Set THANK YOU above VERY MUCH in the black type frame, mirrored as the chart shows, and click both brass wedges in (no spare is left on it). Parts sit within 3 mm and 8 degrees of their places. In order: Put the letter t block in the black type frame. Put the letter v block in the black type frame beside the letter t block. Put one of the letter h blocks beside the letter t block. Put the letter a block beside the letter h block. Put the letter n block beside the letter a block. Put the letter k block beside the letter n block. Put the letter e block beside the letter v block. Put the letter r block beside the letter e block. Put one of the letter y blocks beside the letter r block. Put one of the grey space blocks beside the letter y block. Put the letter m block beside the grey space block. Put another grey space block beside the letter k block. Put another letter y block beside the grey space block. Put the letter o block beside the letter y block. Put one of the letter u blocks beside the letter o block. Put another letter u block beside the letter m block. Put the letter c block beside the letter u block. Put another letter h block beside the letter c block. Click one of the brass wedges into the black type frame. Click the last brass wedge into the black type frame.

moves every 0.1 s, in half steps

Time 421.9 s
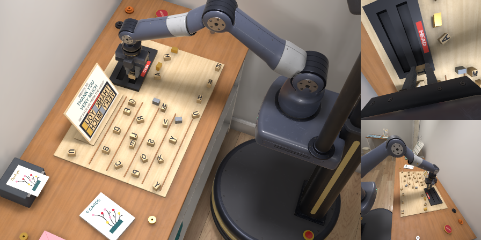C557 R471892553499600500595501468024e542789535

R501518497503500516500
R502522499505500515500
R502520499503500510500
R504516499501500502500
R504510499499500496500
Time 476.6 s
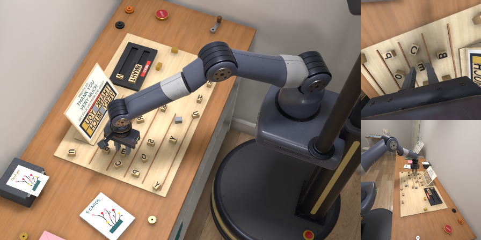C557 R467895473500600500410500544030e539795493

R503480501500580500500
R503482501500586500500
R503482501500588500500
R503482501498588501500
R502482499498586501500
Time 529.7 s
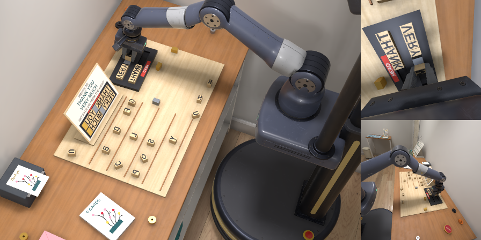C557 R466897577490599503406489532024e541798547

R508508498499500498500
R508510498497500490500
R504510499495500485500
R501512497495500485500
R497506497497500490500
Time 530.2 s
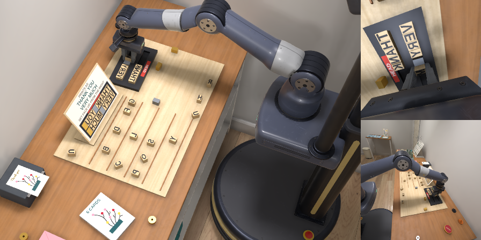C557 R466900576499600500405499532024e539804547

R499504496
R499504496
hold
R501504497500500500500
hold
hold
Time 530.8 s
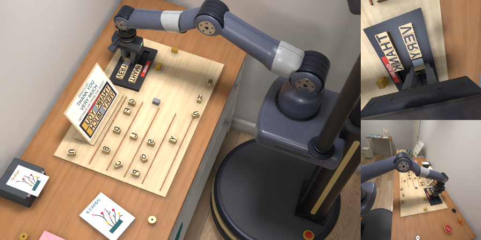C557 R466900576500600500405500532024e538807547

R501504497500500500510
R501504497500500500509
hold
hold
R504498499
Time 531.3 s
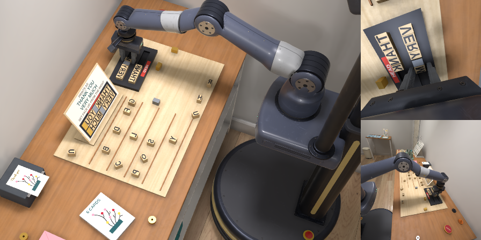C557 R466900576500600500405500532033e538807547

R504486499
R504466494
R510446486
R523444467500500500503
R538456443500502500500
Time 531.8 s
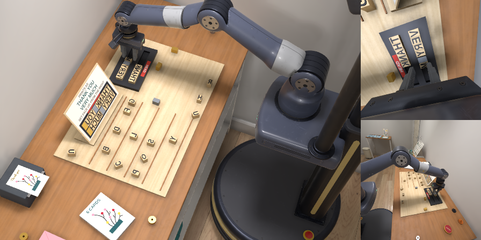C557 R468891572500600500405500532036e541797544

R554474419
R563488404500504500500
R568496393
R571498390498504501500
R566498400
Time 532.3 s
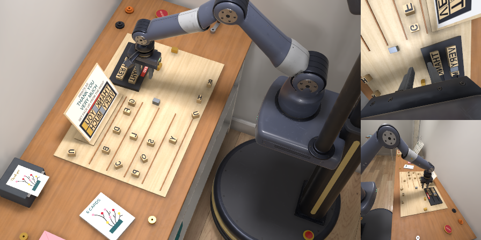C557 R485887546499600500406499535036e550776531

R557500416499502498500
R545504433
R532508456
R521510474
R509510489
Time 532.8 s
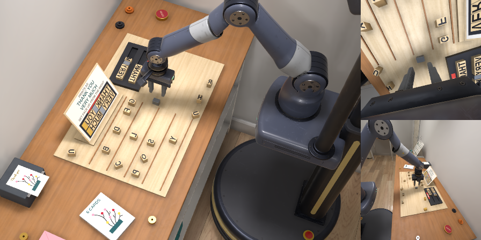C557 R495889530500600500407500536036e555769523

R503506497
hold
hold
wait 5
R498514501500502500500
R496528501501504502500
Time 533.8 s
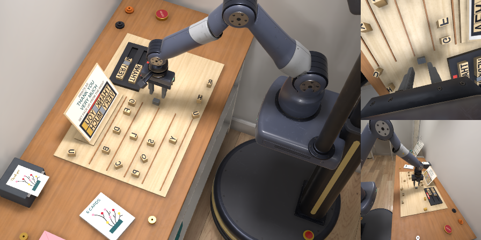C557 R495891529500600500407500536036e553771522

R496540501501504502500
R498540501500504500500
R500532500
R503518501
R503506501
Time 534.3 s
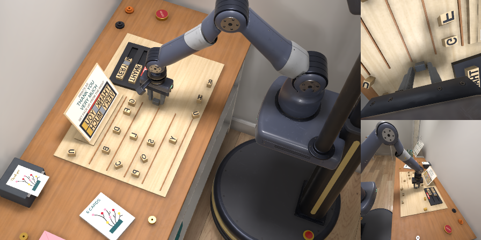C557 R494900529500600500408500539036e549776523

hold
hold
R502498499498500501479
hold
hold
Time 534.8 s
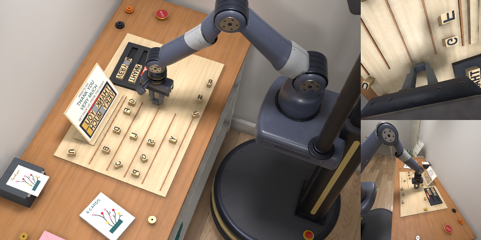C557 R494900529500600500408500539025e549776523

hold
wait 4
R503484501
R501468504
R499450509
R494444521
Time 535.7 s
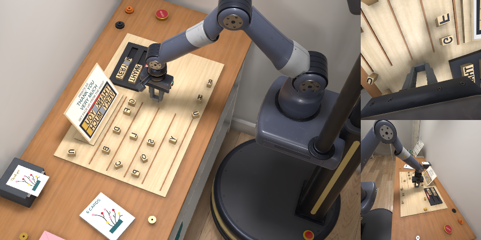C557 R494894530500600500408500539024e552773523

R482450554500496500500
R470468588500494500500
R459484612500494500500
R454494624502494499500
R458500621503494501500
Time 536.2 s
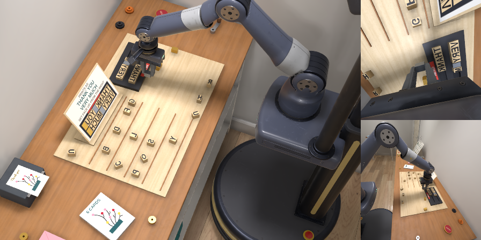C557 R485887555501600499406501534024e550777535

R464504602501494502500
R474514574
R483522545
R492518521
R500514506
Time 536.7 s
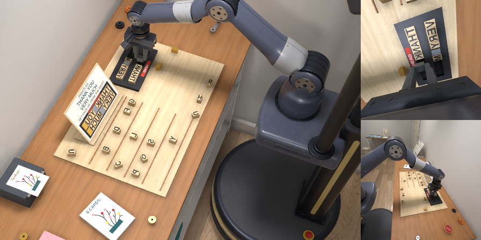C557 R478891572500600499405500532024e546788545

R502506499
hold
hold
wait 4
R500506500502500508500
R499514498504500513500
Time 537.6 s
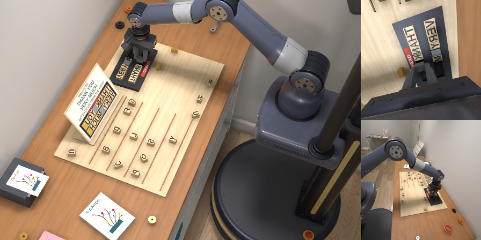C557 R478892572498600500405498532024e546788545

R501520497505500515500
R502520499504500511500
R503516501502500506500
R503510501
R504504499
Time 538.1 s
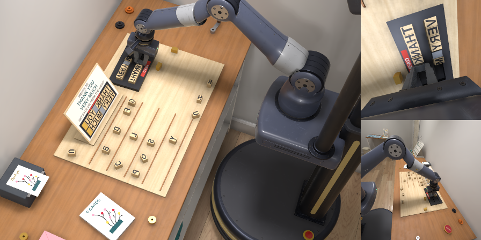C557 R478897572490599503406489532024e547787545

R508502498
R506502498498500492500
R502504499495500485500
R499506498495500485500
R499508496497500490500
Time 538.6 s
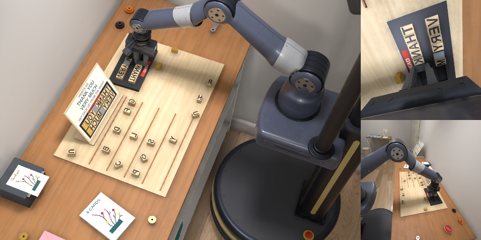C557 R478899572498600500405498532024e544791545

R499506496
R499504498
R499500498500500500500
hold
hold
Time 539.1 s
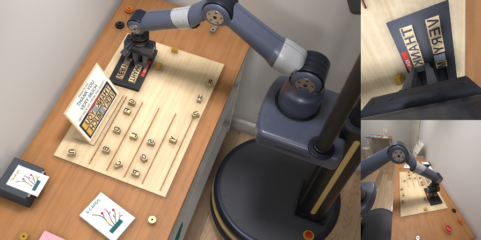C557 R478900571500600500405500532024e543793545

hold
R502500499500500500510
R502500499500500500509
hold
hold
R500492500
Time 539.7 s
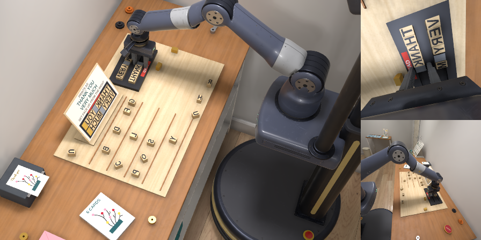C557 R478900571500600500405500532033e543793545

R500478500
R504462492
R510448480
R520448453500500500503
R531462422500502500500
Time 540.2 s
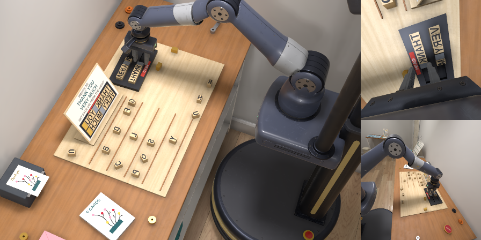C557 R479891568500600500405500532033e547785541

R540478398
R546490384500504500500
R550498376
R549500374498504501500
R549498374497504499500
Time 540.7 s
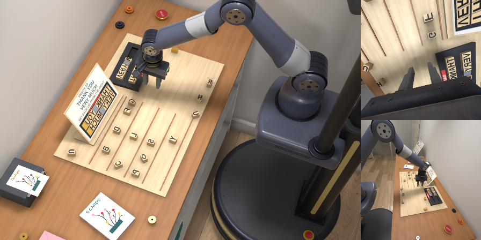C557 R490887538499600501406499535036e554771525

R550498376499504498500
R547498375500504500500
R547498375498504501500
R548500383497504499500
R542500396
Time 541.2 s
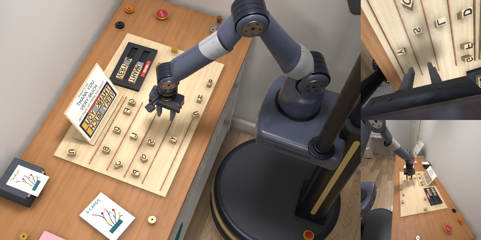C557 R504887500500600500408500539036e560764507

R532504418
R525506441
R515508468
R506510487
R501508497
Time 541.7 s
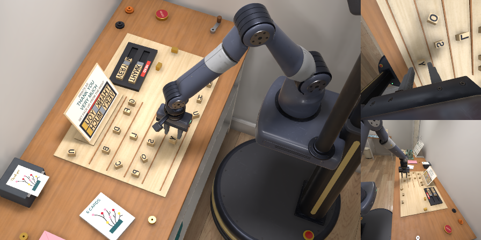C557 R510889486500600500408500539036e562764500

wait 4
R503500501
hold
hold
hold
R501512502501502502500
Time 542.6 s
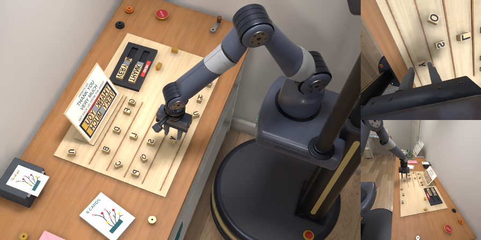C557 R510890486500600500408500539036e561765499

R501528502501504502500
R503540501500504500500
R503542501
R501532502
R501516502
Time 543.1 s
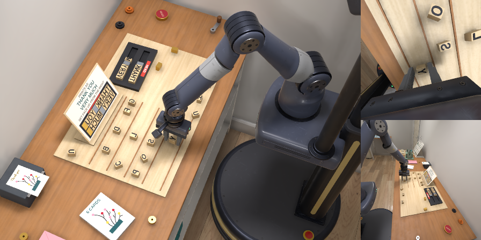C557 R510899486500600500409500541036e556770498

R503506501
hold
hold
R501498502500500500479
hold
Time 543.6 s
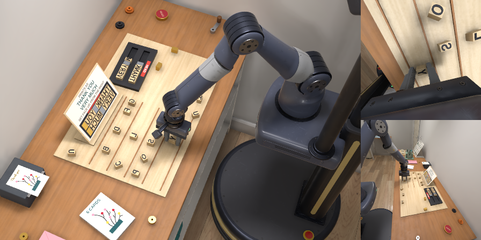C557 R510900486500600500409500541028e555771498

hold
hold
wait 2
R503486501
R503470503
R501454508500504500500
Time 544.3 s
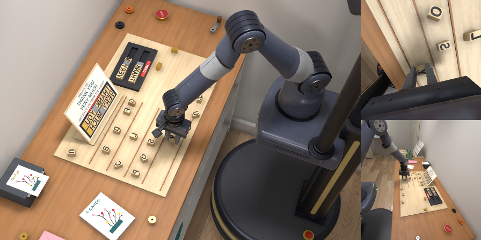C557 R510898486500600500409500541024e557769498

R497444516500508500500
R489452537500522500500
R482466561500542500500
R478482575500562500500
R476490580500578500500
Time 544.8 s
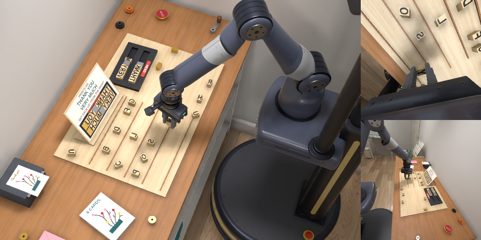C557 R506887498500600500426500567024e561764506

R474496582500586500500
R476500580500586500500
R476500580500586500500
R476498580501586502500
R476498580501588502500
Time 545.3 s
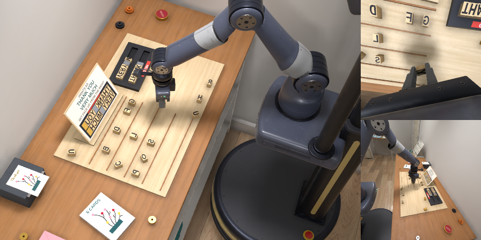C557 R498887520500600500499500600024e557766517

R476498580500588500500
R476498580500586500500
R476498580500586500500
R475498578500586500500
R475498578501586502500
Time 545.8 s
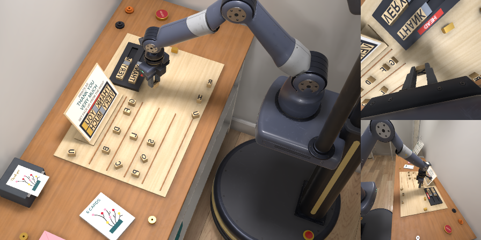C557 R492887539500600500568500574024e553772529

R477498579501586502500
R476498580500588500500
R476498580500588500500
R476500580500584500500
R477500577501568502500
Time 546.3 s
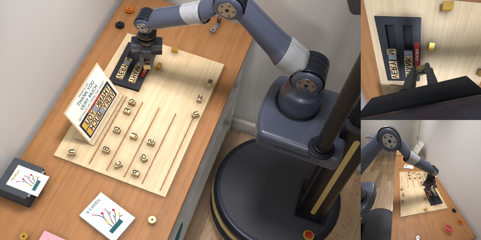C557 R484887563500600500600500492024e550780540

R479504572501548502500
R485512556500528500500
R489518537500512500500
R495516516
R499512504
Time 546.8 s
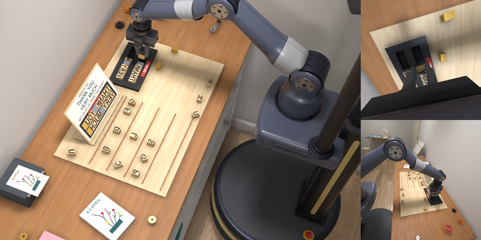C557 R480891576500600499595500468024e547788547

R500506500
hold
hold
hold
hold
R503508501505500509500
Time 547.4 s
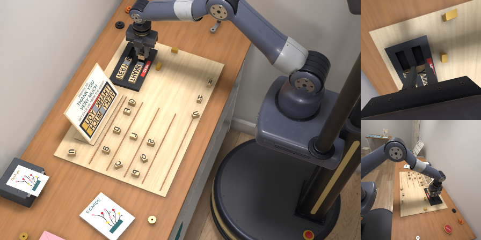C557 R479891576500600500595500468024e546789547

R503518501508500518500
R502522499506500517500
R500520500503500510500
R504516501501500502500
R506510498499500496500
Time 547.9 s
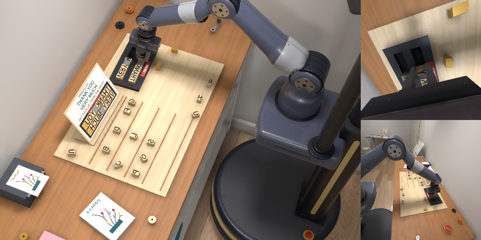C557 R480897576490599504594511468024e548787547

R503508497496500489500
R497510497494500483500
R497510497496500487500
R499504498
hold
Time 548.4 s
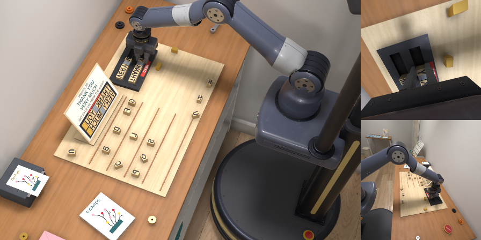C557 R479900576500600501595501468024e544793547

hold
R500498500500500500510
R500498500500500500509
R502500499
hold
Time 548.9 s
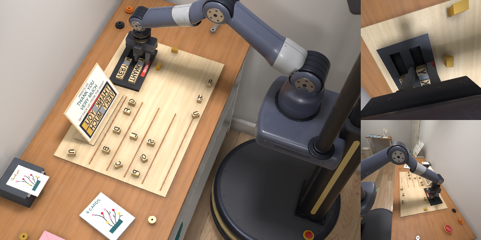C557 R479900576500600501595501468033e544793547

R502496499
R502484499
R501470497
R504454486500494500500
R504446467500486500503
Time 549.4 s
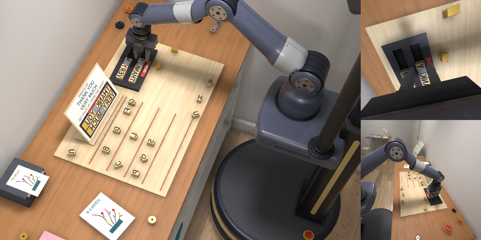C557 R479892574499600501596501471033e546789546

R505454439500470500500
R508470415500450500500
R508486396500430500500
R509496387500418500500
R509498381499412498500
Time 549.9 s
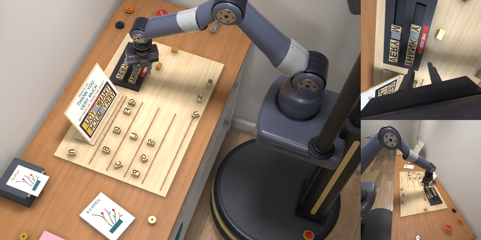C557 R481887547499600501595501531036e549779533

R510498383499412498500
R511498385500412500500
R511500381500410500500
R510498383500412500500
R508498384499410498500
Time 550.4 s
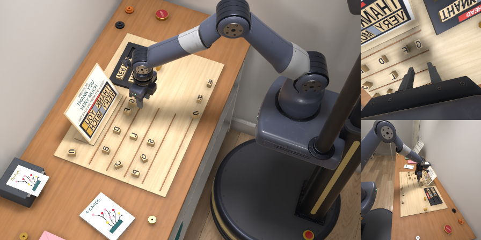C557 R483887515499600501540500592036e550775516

R510498383499412498500
R509500381498410501500
R511498385498414501500
R509498387500416500500
R509500398500436500500
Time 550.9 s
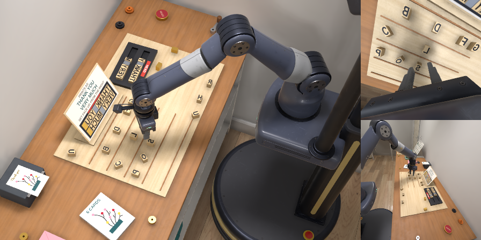C557 R485887483500600501461499592036e550775500

R508500409500456500500
R507504430500476500500
R505508450498490501500
R503510476
R501508491
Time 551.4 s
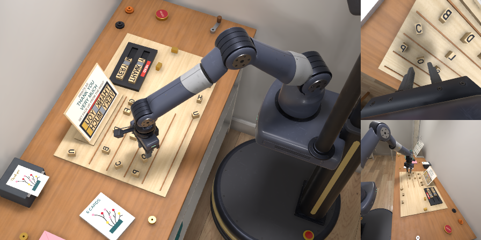C557 R486889469500600500447500585036e550779491

hold
R503500501
hold
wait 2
R501512504
R501528504500502500500
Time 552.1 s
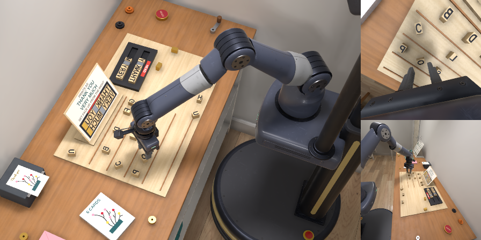C557 R486892469500600500447500585036e550779491

R503540501
R501542502500502500500
R503532501500502500500
R501518502
R503506501
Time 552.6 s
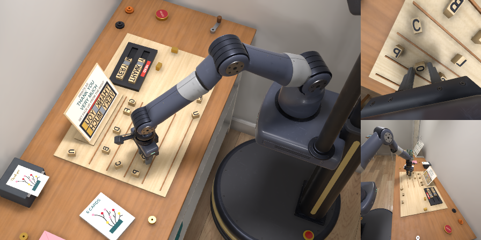C557 R486900469500600500449500586036e546785490

hold
hold
R502498499500500500479
hold
hold
hold
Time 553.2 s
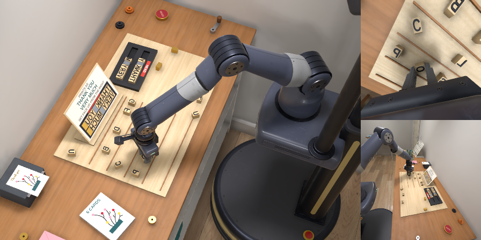C557 R486900469500600500449500586025e546785489

hold
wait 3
R503486501
R503470503
R502454508
R500446519500498500500
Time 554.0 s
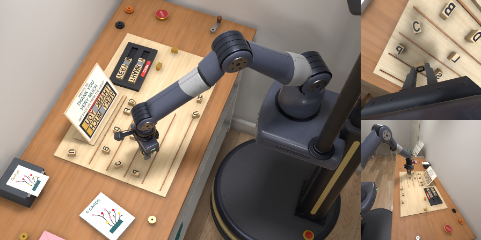C557 R486893470500600500448500586024e548782490

R498450547500494500500
R498464578500490500500
R497482606500484500500
R494492624500476500500
R496496630500474500500
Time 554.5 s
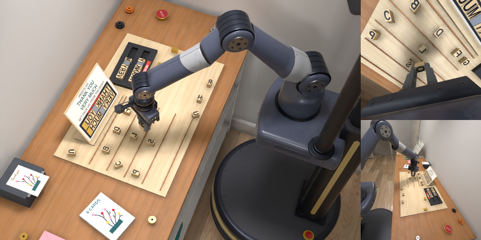C557 R484887496500600499436501577024e550775503

R496498630502474499500
R497498632503472501500
R496498630503472501500
R495498632500474500500
R495498632500474500500
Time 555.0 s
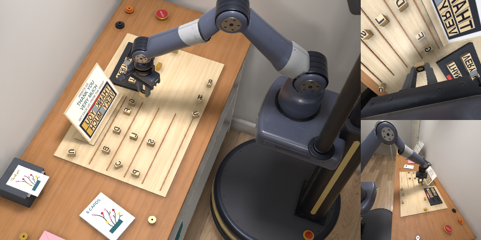C557 R483887532500600499418501558024e549775522

R497498632503472501500
R497498633503472501500
R494498630500474500500
R496498628500474500500
R498500614502480499500
